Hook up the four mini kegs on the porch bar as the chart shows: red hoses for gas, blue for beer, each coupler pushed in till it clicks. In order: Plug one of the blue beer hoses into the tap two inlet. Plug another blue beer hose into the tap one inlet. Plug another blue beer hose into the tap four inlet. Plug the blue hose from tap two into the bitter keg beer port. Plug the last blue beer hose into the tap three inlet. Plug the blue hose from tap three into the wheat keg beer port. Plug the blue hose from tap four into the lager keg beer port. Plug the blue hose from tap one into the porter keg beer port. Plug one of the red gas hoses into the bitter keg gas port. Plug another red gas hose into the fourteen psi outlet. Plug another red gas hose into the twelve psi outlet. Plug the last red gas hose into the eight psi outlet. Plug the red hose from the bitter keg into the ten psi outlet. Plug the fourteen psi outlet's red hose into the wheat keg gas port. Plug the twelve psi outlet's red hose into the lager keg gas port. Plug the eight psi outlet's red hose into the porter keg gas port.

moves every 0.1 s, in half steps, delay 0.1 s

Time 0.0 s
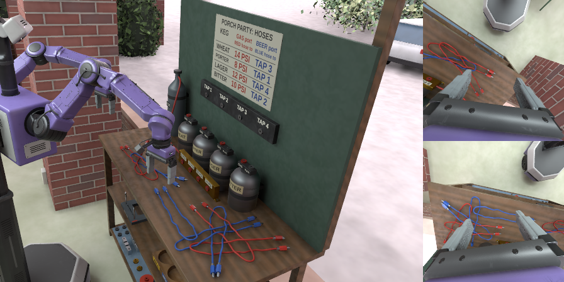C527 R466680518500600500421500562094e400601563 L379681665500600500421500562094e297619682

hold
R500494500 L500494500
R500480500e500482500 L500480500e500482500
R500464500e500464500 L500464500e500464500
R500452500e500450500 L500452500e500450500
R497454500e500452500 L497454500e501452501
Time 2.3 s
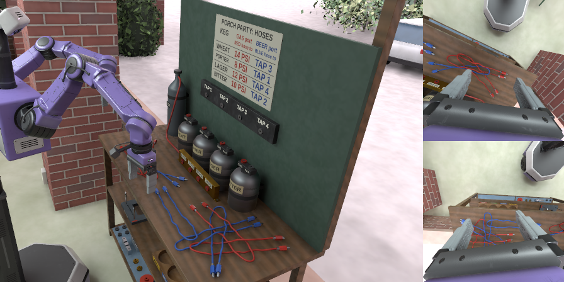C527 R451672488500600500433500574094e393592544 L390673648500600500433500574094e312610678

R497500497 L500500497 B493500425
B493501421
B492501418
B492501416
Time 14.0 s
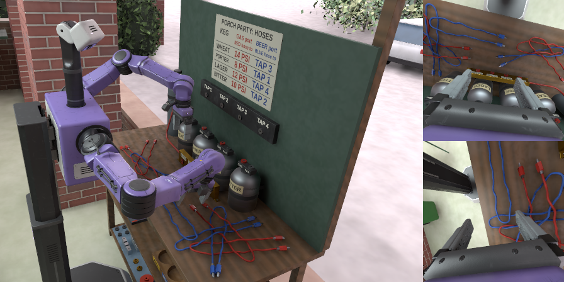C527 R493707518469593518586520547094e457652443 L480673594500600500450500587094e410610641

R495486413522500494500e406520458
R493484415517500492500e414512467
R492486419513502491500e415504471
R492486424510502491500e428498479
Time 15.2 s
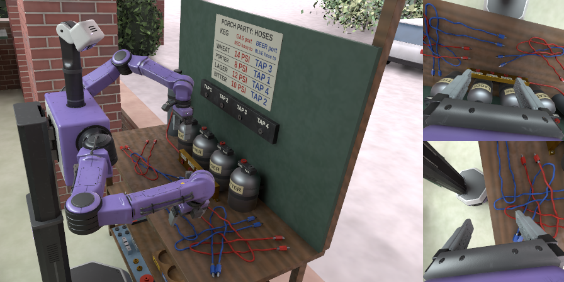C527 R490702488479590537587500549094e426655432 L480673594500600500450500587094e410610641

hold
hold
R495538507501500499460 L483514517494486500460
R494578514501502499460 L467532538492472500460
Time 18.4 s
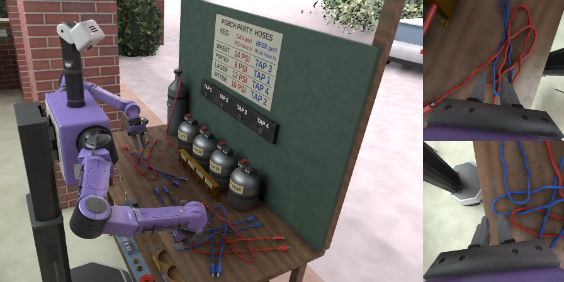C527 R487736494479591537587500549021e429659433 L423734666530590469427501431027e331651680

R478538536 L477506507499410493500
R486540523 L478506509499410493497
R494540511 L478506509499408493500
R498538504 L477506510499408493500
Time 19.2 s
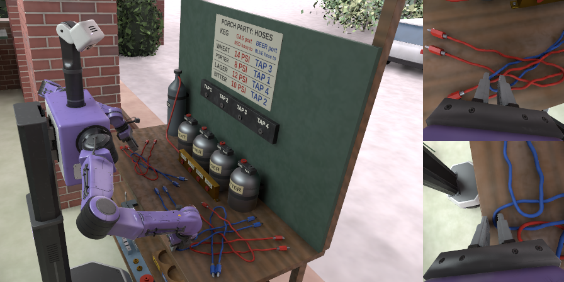C527 R483746500479591537587500549021e434660434 L415737669547588509516502401021e311660667

L478522509499434496500
L488538505
L494550503
R500500500500500500479 L499550501501494499479
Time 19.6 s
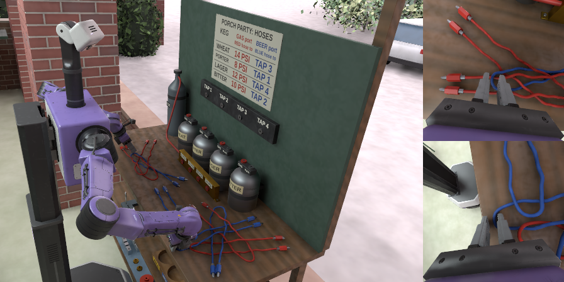C527 R483747500479591537587500549021e434660434 L412741670544587524548500412021e310662666

L499536501
hold
hold
hold
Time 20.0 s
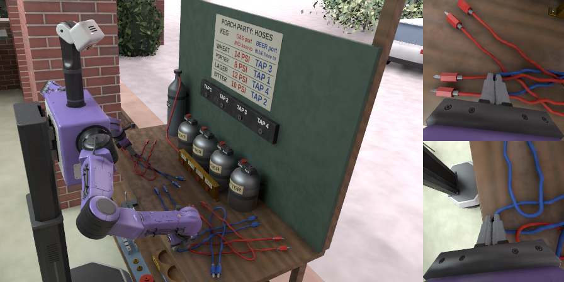C527 R483747500479591537587500549006e434660434 L412745670544586526549501413006e313662669

hold
hold
R510476493 L501480499495500507500
R522452486 L507454499492500509500
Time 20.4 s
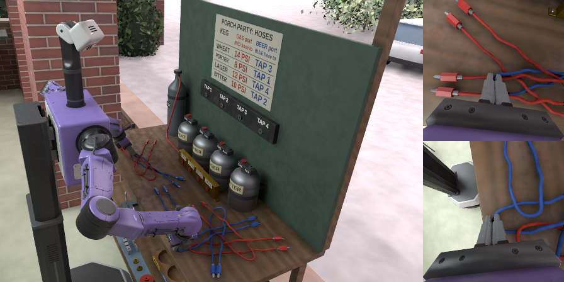C527 R483747500479591537587500549006e434660434 L412745670544586526549501413006e313662669

R531430480 L516426499492500512500
R534420478 L520410498492502512500
R538414482 L526400496492502515500
R542408490 L529392493491502516500
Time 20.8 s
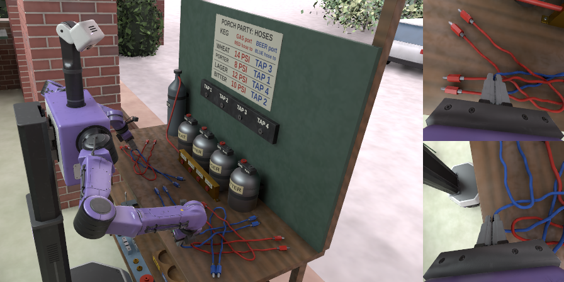C527 R488736497480591537587500549006e432660434 L414735670539589522549500413006e314661669

R547400498 L533386492489500521500
R551394506 L537380491489500521500
R553388509 L540376488489500521500
R555386513 L540374485491500516500
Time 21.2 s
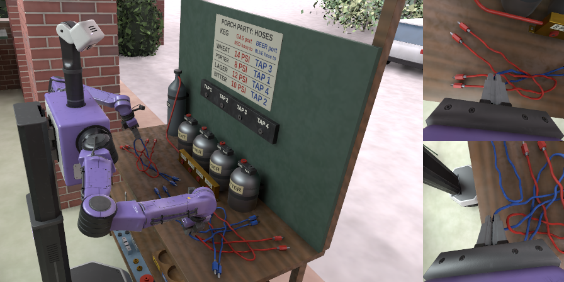C527 R495721496480591537587500549006e434658434 L420717669530594517549500413004e320656674

R553384517500502500500 L538372482492500512500
R550382520500504500500 L536370481495500510500
R546384521500506500500 L534376481
R532416517 L524410484
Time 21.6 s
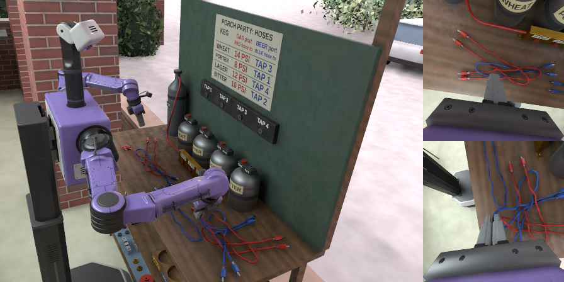C527 R503703499480591537588500548006e441656436 L426697667523596513549500413000e330647679

R518450511
L504480496
hold
hold
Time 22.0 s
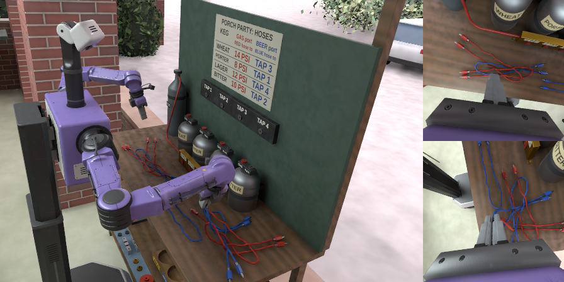C527 R506695500480591537589500546006e445655437 L428689665522597513549500413000e335641680

hold
L500500500
hold
hold
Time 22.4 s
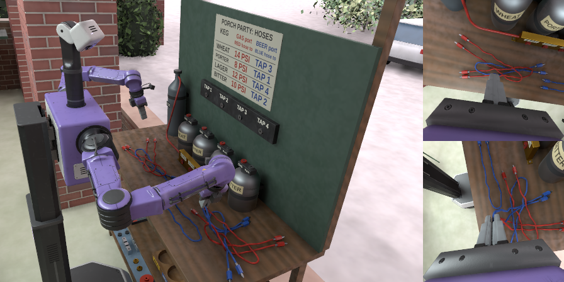C527 R506695500480591537589500546006e445654437 L428689665522597513549500413000e335641680

hold
hold
R511472506500502500500 L489540515499500501510
R522446513500504500500 L478578533499500501511
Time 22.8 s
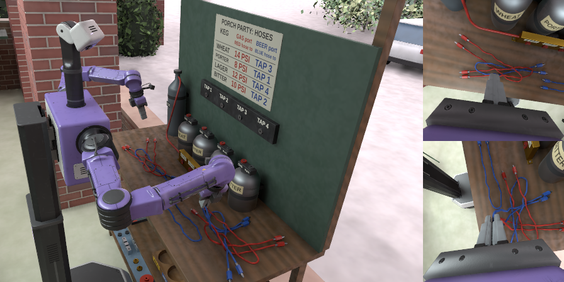C527 R506695500480591537589500546006e445654437 L428689665522597513549500413000e335641680

R533422519 L469612546497500503500
R536414522500504500500 L467624553498500504506
R536412522500506500500 L464628553498500504500
R536412522500506500500 L464630553498500504505
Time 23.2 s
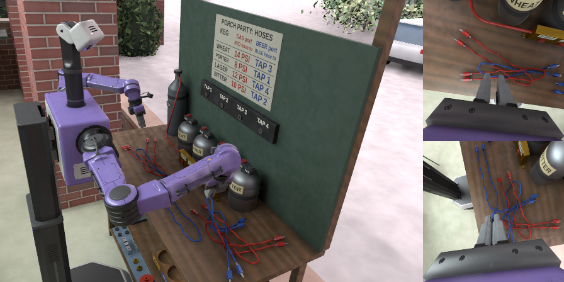C527 R511683503481591538590500544006e450652439 L424705672521597512549500413017e330647679

R534410520500508500500 L465628550
R531410520500508500500 L466626549500500503500
R526406523500510500500 L472622541499500501500
R520406522500510500500 L478614530
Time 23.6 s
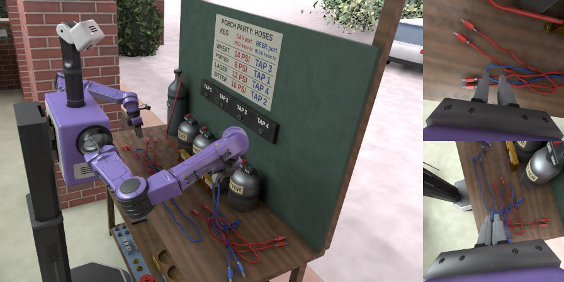C527 R516671506482591539591500541006e457648444 L419722679519598511549500413022e327652678

R519406521500512500500 L486600518
R516406521500512500500 L494586508500500500503
R516406521500512500500 L497570503
R514404522500512500500 L499558501500500500475
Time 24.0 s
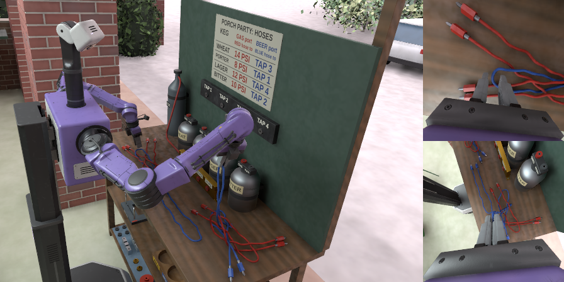C527 R519655509485591540594500535006e463644448 L417741683518598510549500413025e330651679

R514404522500512500500 L500538500
R513408521499512499500 L500522500
R508432515499510499500
hold
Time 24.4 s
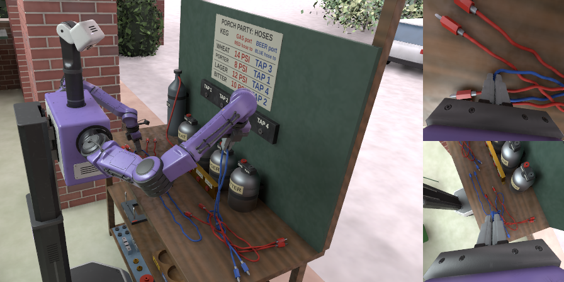C527 R522641513488591540596500529006e468637453 L417746683518598510549500413006e334650681

R501484504
hold
hold
hold
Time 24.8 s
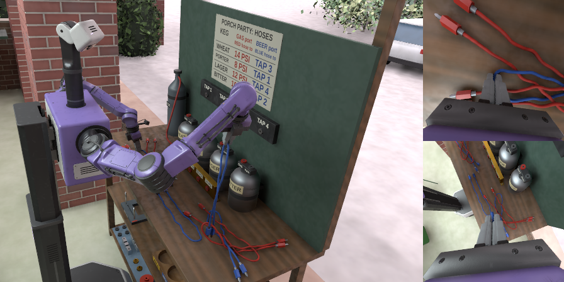C527 R522638513489591540596500527006e469635455 L417746683518598510549500413006e335650681

hold
hold
hold
hold
